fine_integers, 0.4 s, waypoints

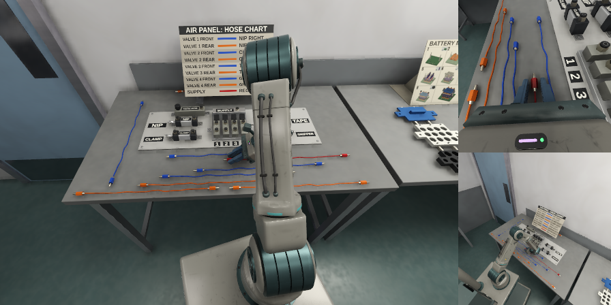R 478 -31 15, 19 74 -64, 97 -25 0, 24. Base. Camera -4 127 656, 61 -19 -77, -30 -96 0
47782,-3067,1536,-19397,-15076,-9014,2392,0,0,0

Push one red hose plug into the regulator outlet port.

47787,-3045,1047,-19490,-15145,-8909,0,-2,0,-2
